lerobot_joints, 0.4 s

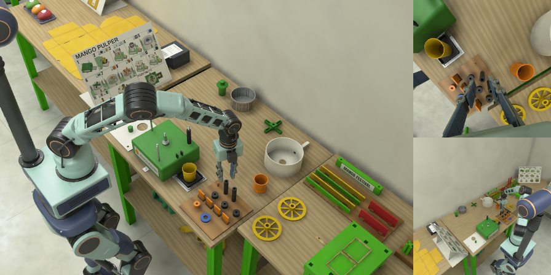R joints 58 47 34 92 -31 51 -83, 473 -310 904, 0 0 -100, 94 -34 0, 36. Torso joints 383. Base. Camera -288 -1111 2264, 44 53 -72, 77 -64 0
{"j1.pos": 58.2, "j2.pos": 46.9, "j3.pos": 33.5, "j4.pos": 92.1, "j5.pos": -31.2, "j6.pos": 50.8, "j7.pos": -82.6, "grip.pos": 26, "t1.pos": 383.3, "forward.pos": 0.0, "left.pos": 0.0, "turn_left.pos": 0.0}

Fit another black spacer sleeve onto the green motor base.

{"j1.pos": 57.8, "j2.pos": 47.4, "j3.pos": 32.9, "j4.pos": 92.6, "j5.pos": -32.0, "j6.pos": 49.4, "j7.pos": -82.0, "grip.pos": 26, "t1.pos": 382.9, "forward.pos": -0.1, "left.pos": 0.1, "turn_left.pos": 0.0}
